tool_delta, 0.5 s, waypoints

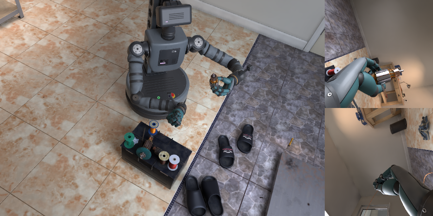R 193 1039 791, 22 -82 -52, -71 23 -66, 0, tips 16 44 125, 25 50 126, 7 47 126, -10 43 56, -22 42 51. L 357 944 925, -94 -33 -13, -6 -21 98, 35, tips 15 -22 124, 23 -73 125, 5 -70 125, -10 -43 56, -22 -42 51. Camera 1595, 9 78 62, 99 -11 0

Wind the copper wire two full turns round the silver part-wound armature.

R522510501483492470501t500513496i497492497m499494497r500499500l501499500 L514446498513521489485t504469489i498519495m501514495r500501500l501501501
